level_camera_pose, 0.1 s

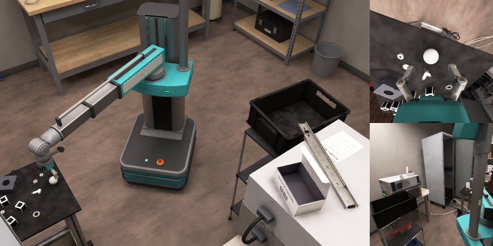R -635 1365 1024, 1 100 0, 84 -1 -55, 64. Camera 1433, 0 70 71, 100 0 0
R341841506501600500584499445064

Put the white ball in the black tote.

R341848506
